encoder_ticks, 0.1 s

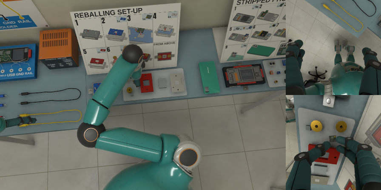R joints 150 -17 103 115 75 96 128, 470 -272 46, 1 0 -100, 96 -27 1, 12, tips 0 -15 145, 12 14 147, -12 14 147. L joints 164 70 -87 85 -54 115 -34, 468 194 274, 0 0 -100, 0 -100 0, 126, tips 0 75 145, 12 -74 147, -12 -74 147. Torso joints 278. Base. Camera 162 -96 987, 23 -16 -96, -58 -81 0
3751,1855,3222,3361,2900,3143,3503,12,0,-15,145,12,14,147,-12,14,147,3915,2847,1059,3016,1429,3357,1663,126,0,75,145,12,-74,147,-12,-74,147,278,0,0,2048

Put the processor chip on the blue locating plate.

3729,1845,3233,3375,2928,3129,3506,12,0,-15,145,12,14,147,-12,14,147,3915,2847,1059,3016,1429,3357,1663,126,0,75,145,12,-74,147,-12,-74,147,278,0,0,2048
